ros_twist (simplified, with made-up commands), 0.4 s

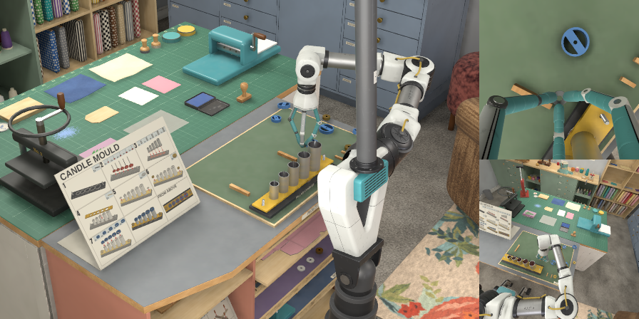R 451 -339 929, 0 0 -100, -100 -1 0, 10, tips 0 -10 199, 11 7 200, -10 6 200. Base. Camera -770 1439 2275, 54 -64 -55, -76 -65 1

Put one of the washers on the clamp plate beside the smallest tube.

twist: {linear: {x: -0.052, y: 0.181, z: 0.104}, angular: {x: 0.00, y: 0.01, z: -0.10}}
gripper: {position: 0.000}
thumb: {thumb_x: 0.000, thumb_y: 0.000, thumb_z: 0.000}
index: {index_x: 0.000, index_y: 0.000, index_z: 0.000}
middle: {middle_x: 0.000, middle_y: 0.000, middle_z: 0.000}
cmd_vel: {linear: {x: 0.000, y: 0.000}, angular: {z: 0.000}}
